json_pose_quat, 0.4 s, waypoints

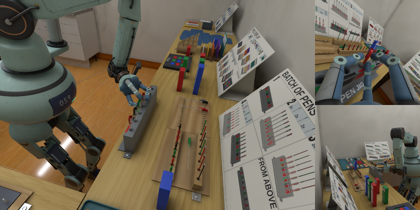R 394 14 896, 70 -71 0, -71 -70 0, 19, tips 0 -18 147, 14 9 146, -14 9 146. Base. Camera 548 -459 1270, -15 77 -62, 97 24 6
{"arm": {"position": [0.394, 0.014, 0.896], "rotation": [0.272, 0.653, -0.273, 0.653], "gripper": 0.019, "thumb": [0.000, -0.018, 0.147], "index": [0.014, 0.009, 0.146], "middle": [-0.014, 0.009, 0.146]}, "base": [0.000, 0.000, 0.000]}

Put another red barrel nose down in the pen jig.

{"arm": {"position": [0.391, 0.017, 0.898], "rotation": [0.272, 0.653, -0.273, 0.652], "gripper": 0.025, "thumb": [0.000, -0.020, 0.147], "index": [0.017, 0.010, 0.147], "middle": [-0.019, 0.010, 0.147]}}
